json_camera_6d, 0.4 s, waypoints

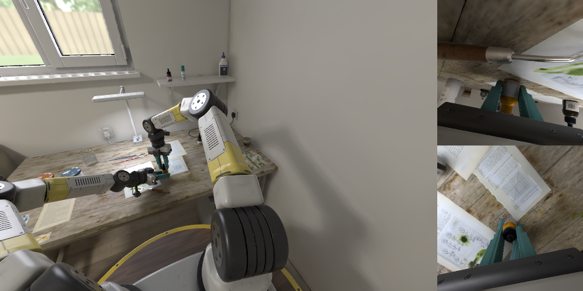R -307 119 910, 0 84 54, 99 6 -9, 26. L -308 165 939, 48 3 88, -84 -29 46, 32. Camera 663, 0 -84 -54
{"right": {"position": [-0.307, 0.119, 0.910], "rotation": [0.105, -0.534, 0.839, 0.994, 0.055, -0.089], "gripper": 0.026}, "left": {"position": [-0.308, 0.165, 0.939], "rotation": [-0.274, 0.955, 0.111, -0.836, -0.294, 0.463], "gripper": 0.032}}

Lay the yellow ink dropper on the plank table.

{"right": {"position": [-0.307, 0.081, 0.886], "rotation": [0.108, -0.533, 0.839, 0.994, 0.057, -0.091], "gripper": 0.024}, "left": {"position": [-0.308, 0.164, 0.938], "rotation": [-0.274, 0.956, 0.108, -0.838, -0.292, 0.460], "gripper": 0.022}}
